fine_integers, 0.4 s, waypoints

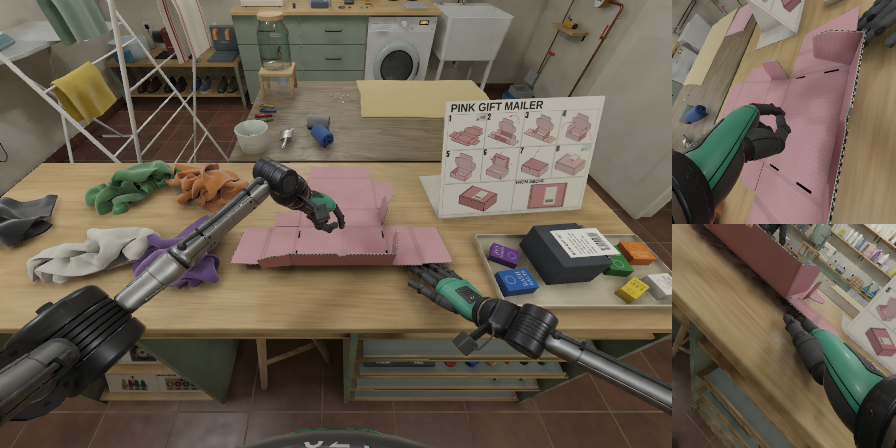R 383 -214 -27, 13 19 -97, 92 34 19, 29, tips 55 104 75, 27 143 96, 4 152 104, -18 145 97, -40 123 85. L 530 39 62, -8 9 -99, -70 70 12, 0, tips 33 -78 95, 28 -110 122, 6 -40 64, -10 -37 59, -22 -38 54. Base. Head 0 46. Camera 91 1 571, 68 0 -73, 0 -100 0
38263,-21438,-2665,17603,25696,3610,2882,5544,10365,7490,2711,14314,9649,430,15180,10431,-1784,14492,9739,-4033,12278,8543,52952,3942,6244,11837,-28575,-1814,0,3315,-7794,9453,2828,-10962,12186,553,-4020,6377,-957,-3743,5868,-2211,-3754,5417,0,0,0,7,7979

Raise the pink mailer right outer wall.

38294,-21481,-2711,17620,25707,3576,2906,5553,10370,7425,2717,14314,9647,399,15513,9842,-1787,14502,9727,-4014,12217,8595,49542,3258,1520,11768,-28482,-1897,0,3312,-7807,9434,2824,-10894,12219,551,-3979,6388,-958,-3747,5861,-2192,-3743,5483,7,-7,0,28,7974
